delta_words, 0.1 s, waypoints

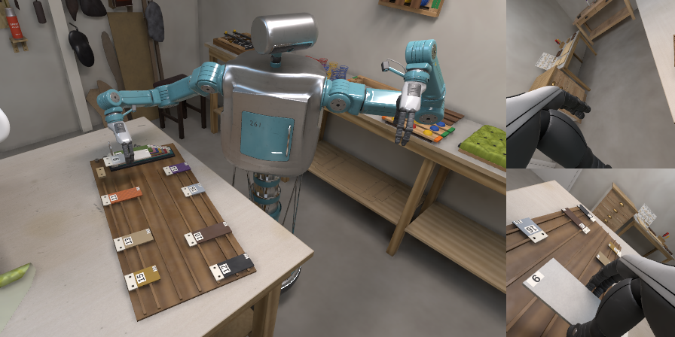R -445 794 1130, -1 100 -1, 49 0 -87, 52, tips 15 12 125, 22 79 125, 5 79 125. L 447 487 884, 0 100 0, 23 0 97, 96, tips 15 12 123, 21 -106 124, 4 -106 125. Base. Camera 937, 3 59 81, 100 -5 0

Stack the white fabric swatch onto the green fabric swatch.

R left 15 up 16 away 51 tipaway 0 close 14t502528495i499482497m500489498 L right 0 tipaway 0 B500500500
